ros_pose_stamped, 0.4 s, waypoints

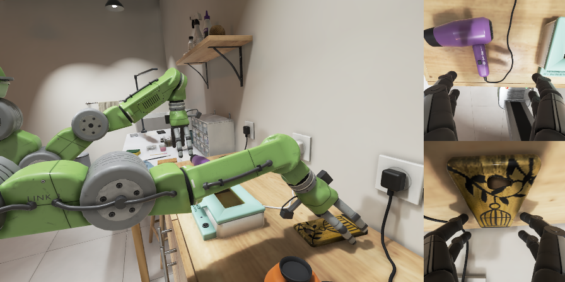R 869 -149 28, 64 -7 -77, 11 99 0, 90, tips 18 -53 147, 18 53 147, -18 53 147, -18 -53 147. L 579 299 146, 0 0 -100, 0 -100 0, 126, tips 18 74 147, 18 -74 147, -18 -74 147, -18 74 147. Camera 451 -491 365, 30 92 -24, 94 -32 -7
right_pose: {position: {x: 0.8690, y: -0.1493, z: 0.0283}, orientation: {x: 0.054, y: 0.938, z: -0.020, w: 0.342}}
right_gripper: {position: 0.0902}
right_thumb: {thumb_x: 0.0184, thumb_y: -0.0532, thumb_z: 0.1469}
right_index: {index_x: 0.0184, index_y: 0.0530, index_z: 0.1465}
right_middle: {middle_x: -0.0184, middle_y: 0.0530, middle_z: 0.1465}
right_ring: {ring_x: -0.0184, ring_y: -0.0529, ring_z: 0.1467}
left_pose: {position: {x: 0.5785, y: 0.2987, z: 0.1459}, orientation: {x: -1.000, y: 0.000, z: 0.000, w: 0.001}}
left_gripper: {position: 0.1261}
left_thumb: {thumb_x: 0.0184, thumb_y: 0.0740, thumb_z: 0.1466}
left_index: {index_x: 0.0184, index_y: -0.0741, index_z: 0.1465}
left_middle: {middle_x: -0.0184, middle_y: -0.0741, middle_z: 0.1465}
left_ring: {ring_x: -0.0184, ring_y: 0.0741, ring_z: 0.1465}

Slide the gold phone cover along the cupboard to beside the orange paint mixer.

right_pose: {position: {x: 0.8704, y: -0.1505, z: 0.0207}, orientation: {x: 0.054, y: 0.938, z: -0.020, w: 0.343}}
right_gripper: {position: 0.0904}
right_thumb: {thumb_x: 0.0184, thumb_y: -0.0534, thumb_z: 0.1469}
right_index: {index_x: 0.0184, index_y: 0.0528, index_z: 0.1470}
right_middle: {middle_x: -0.0184, middle_y: 0.0528, middle_z: 0.1470}
right_ring: {ring_x: -0.0184, ring_y: -0.0528, ring_z: 0.1470}
left_pose: {position: {x: 0.5781, y: 0.2984, z: 0.1459}, orientation: {x: -1.000, y: 0.000, z: 0.000, w: 0.000}}
